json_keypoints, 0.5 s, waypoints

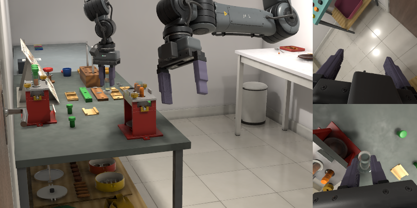R 345 -257 188, 1 0 -100, 69 -73 0, 27. L 527 493 329, 18 44 -88, 29 -88 -37, 94. Base. Camera 1137 1326 593, -52 -81 -27, -84 54 0
{"right": {"points": [344.0, -257.9, 308.4, 328.5, -240.2, 188.3, 360.9, -274.8, 188.4]}, "left": {"points": [506.0, 440.5, 434.4, 544.1, 442.6, 307.2, 510.5, 542.9, 349.9]}, "base": [0.0, 0.0, 0.000]}

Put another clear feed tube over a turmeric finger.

{"right": {"points": [279.6, -145.6, 380.6, 261.9, -133.8, 260.6, 296.7, -158.0, 260.6]}, "base": [0.0, -0.1, 0.000]}
